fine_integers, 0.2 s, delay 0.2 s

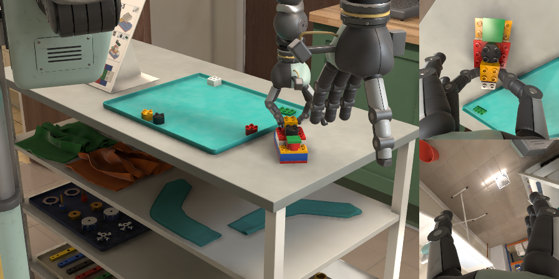R 383 -551 345, 0 0 -100, 0 100 0, 126, tips 0 -75 145, 23 74 147, 0 74 147, -23 74 147. L 585 114 82, 4 0 -100, -96 26 -4, 26, tips 0 23 145, 23 -77 145, 0 -21 146, -23 -79 145. Base. Camera -42 -1297 702, 26 88 -40, 96 -29 -1
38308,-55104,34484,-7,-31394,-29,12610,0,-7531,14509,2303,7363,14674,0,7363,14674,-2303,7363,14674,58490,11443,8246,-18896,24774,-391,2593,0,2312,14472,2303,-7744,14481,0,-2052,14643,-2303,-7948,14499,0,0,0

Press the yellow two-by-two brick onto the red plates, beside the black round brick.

38311,-55091,34491,-8,-31399,-30,12610,0,-7529,14510,2303,7361,14675,0,7361,14675,-2303,7361,14675,58451,11456,7492,-18894,24776,-399,1135,0,1038,14054,2303,-7752,14474,0,-101,13907,-2303,-7938,14506,-1,-2,-2
